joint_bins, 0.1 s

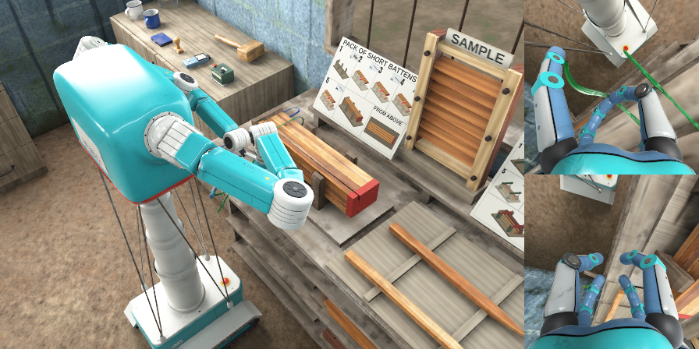R joints 31 79 -46 143 72 -86 100, 261 -315 1021, 0 0 -100, 86 -51 0, 36, tips 0 -25 123, 25 0 123, 0 24 123, -24 0 123. L joints 58 -8 -85 67 71 -79 -5, 242 -109 855, -25 0 -97, 2 100 0, 0, tips 0 5 111, 79 0 120, 0 -5 111, -79 0 120. Torso joints 592. Base. Camera -325 -1128 2093, 40 58 -71, 78 -62 -6

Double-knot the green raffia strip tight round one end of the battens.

128 128 128 128 128 128 128 73 128 128 128 128 128 128 128 128 128 128 128 128 128 128 128 128 128 128 128 0 128 129 128 130 128 128 128 128 128 127 128 128 128 128 128 128
